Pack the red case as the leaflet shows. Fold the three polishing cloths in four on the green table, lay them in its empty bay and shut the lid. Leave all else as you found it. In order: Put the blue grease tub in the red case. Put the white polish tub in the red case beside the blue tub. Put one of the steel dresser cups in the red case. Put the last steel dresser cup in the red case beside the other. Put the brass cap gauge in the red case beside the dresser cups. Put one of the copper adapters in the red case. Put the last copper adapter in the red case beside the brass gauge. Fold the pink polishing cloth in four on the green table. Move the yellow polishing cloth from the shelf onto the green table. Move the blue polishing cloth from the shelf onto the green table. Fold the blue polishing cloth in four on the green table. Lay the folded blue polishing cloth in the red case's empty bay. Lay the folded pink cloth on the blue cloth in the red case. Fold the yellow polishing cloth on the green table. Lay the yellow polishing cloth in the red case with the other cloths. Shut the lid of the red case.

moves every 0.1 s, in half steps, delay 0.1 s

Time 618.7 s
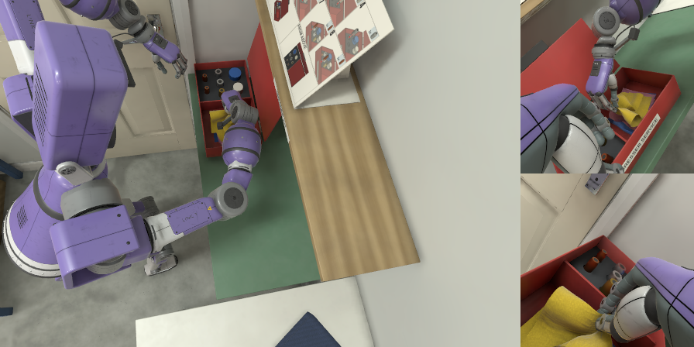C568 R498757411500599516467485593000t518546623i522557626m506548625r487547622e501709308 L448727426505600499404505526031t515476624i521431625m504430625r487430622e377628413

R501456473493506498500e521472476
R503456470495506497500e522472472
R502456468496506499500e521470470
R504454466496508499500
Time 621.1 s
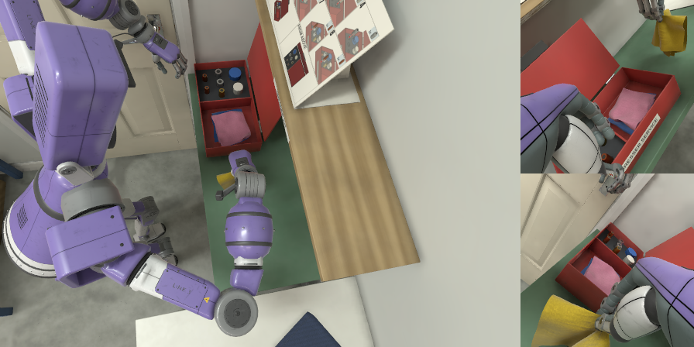C568 R508737339507599507476495597000t519547623i522558627m506548625r487547622e503694237 L448727426505600499404505526031t515476624i521431625m504430625r487430622e377628413

R510508433t502535479
R509510438498496501500
R509510440500494500500
R508512444500494500500
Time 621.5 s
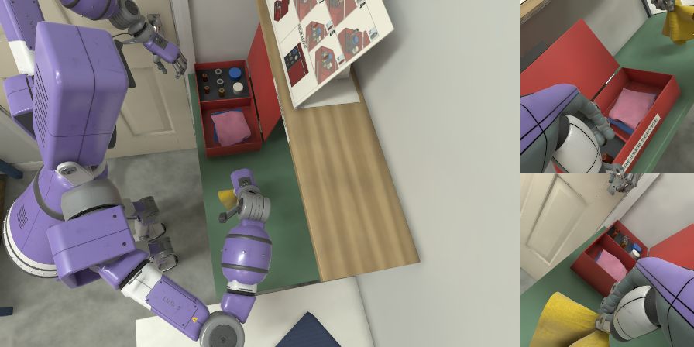C568 R510739323507599507473495596000t519547623i522558627m506548625r487547622e496693226 L448727426505600499404505526031t515476624i521431625m504430625r487430622e377628413

R508514444498496501500
R507514447498496501500
R507514447500494500500
R507514447500494500500
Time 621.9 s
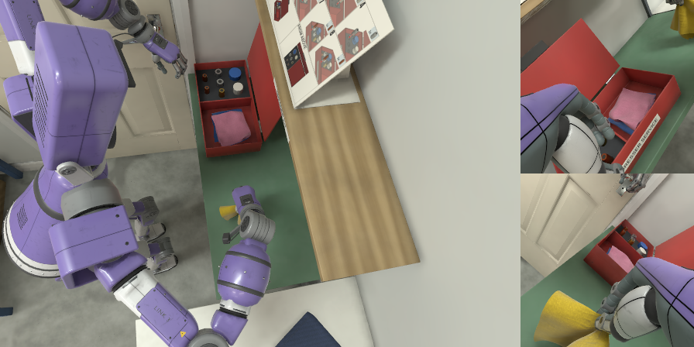C568 R511742311507599507469495595000t519547623i522559627m506548625r487547622e489692218 L448727426505600499404505526031t515476624i521431625m504430625r487430622e377628413

R508512450500494500500
R507508463
R504506476499498502500
R501504489
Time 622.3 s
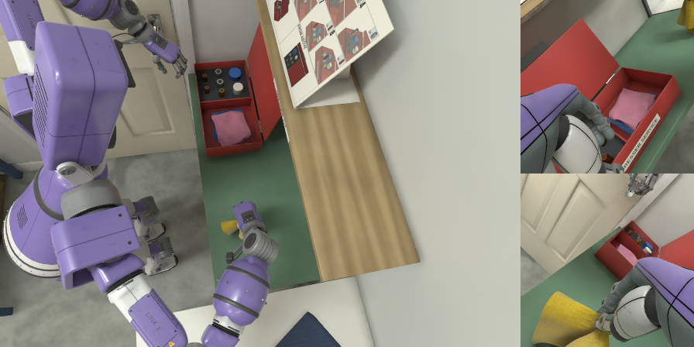C568 R512744303507599508467495594000t519547623i522559627m506548625r487547622e484690214 L448727426505600499404505526031t515476624i521431625m504430625r487430622e377628413

hold
hold
hold
hold
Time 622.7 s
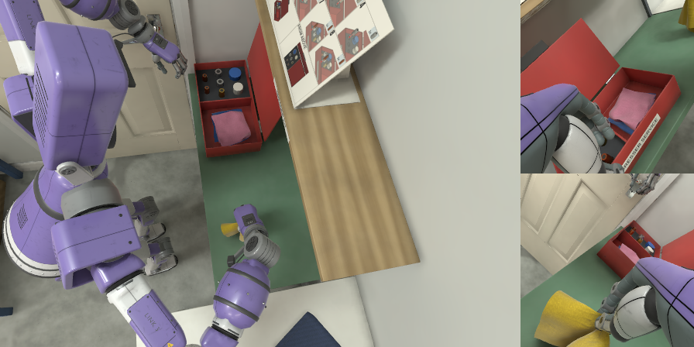C568 R512744302506600507466495594000t519547623i522559627m506548625r487547622e484690214 L448727426505600499404505526031t515476624i521431625m504430625r487430622e377628413

hold
hold
hold
R500500500499496498500
R500502500501490498500
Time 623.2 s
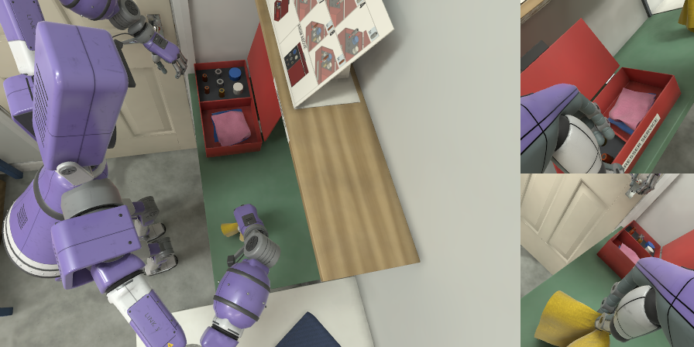C568 R512744302506600507466495594000t519547623i522559627m506548625r487547622e484690214 L448727426505600499404505526031t515476624i521431625m504430625r487430622e377628413

R500504500501484498500
R498506501501478498500
R498506501501476498500
R499506498501474498500
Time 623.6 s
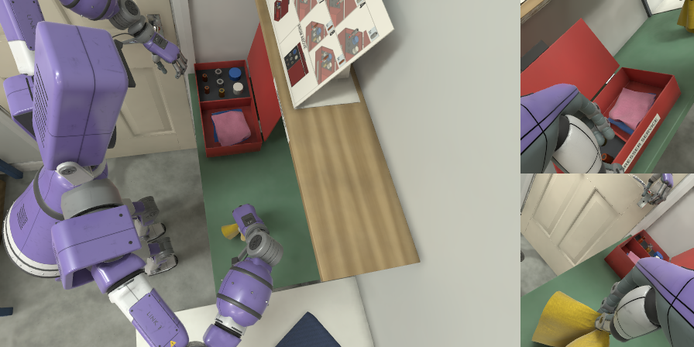C568 R512746303507599510450495586000t519547623i522559627m506548624r487547622e486692216 L448727426505600499404505526031t515476624i521431625m504430625r487430622e377628413

R499506498501472498500
R500508500501474498500e514500513
R499510504501476498500
R498512507501480498500
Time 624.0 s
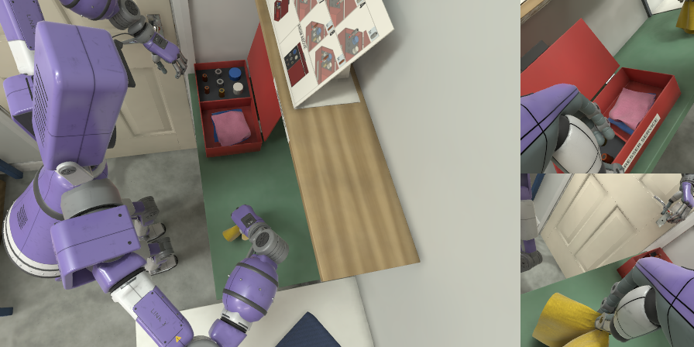C568 R512747303507599512436495577000t519547623i522559627m506548624r487547622e489692219 L448727426505600499404505526031t515476624i521431625m504430625r487430622e377627413

R497518513499486498500
R497524519500490500500
R496528524500494500500
R496530524
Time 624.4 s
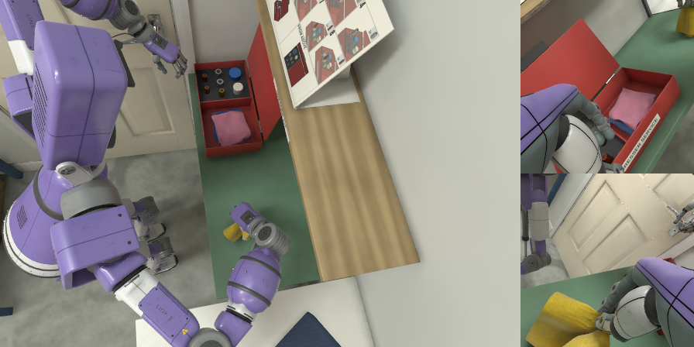C568 R511752307506599513430495571000t519547623i522559627m506548624r487547622e492696223 L448727426505600499404505526031t515476624i521431625m504430625r487430622e377628413

R494530526500498500500
R494528526500498500500
R495528528500498500500
R495526530500498500500
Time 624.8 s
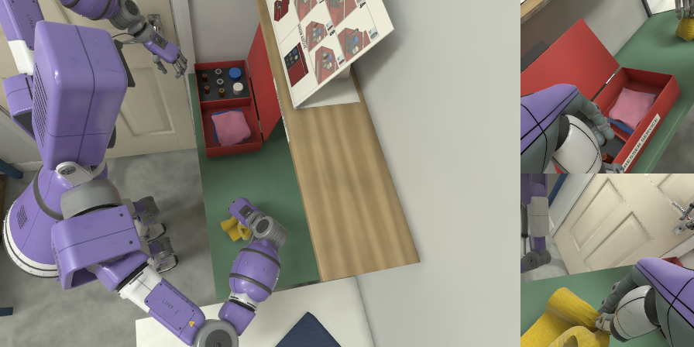C568 R510758312506599513429495570000t519547623i522559627m506548624r487547622e495699227 L448727426505600499404505526031t515476624i521431625m504430625r487430622e377628413

R495524530
R494522531499500502500
R492522533
R495522534498500501500
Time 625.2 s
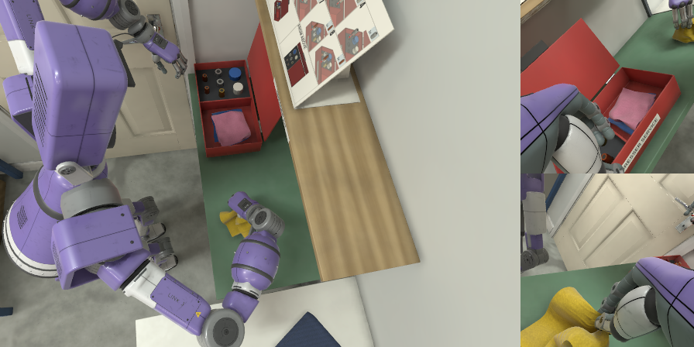C568 R509763319505599512429495570000t519547623i522559627m506548624r487547622e498703233 L448727426505600499404505526031t515476624i521431625m504430625r487430622e377628413

R496522532498500501500
R494520533
R494518531499500502500
R494516531e514508531
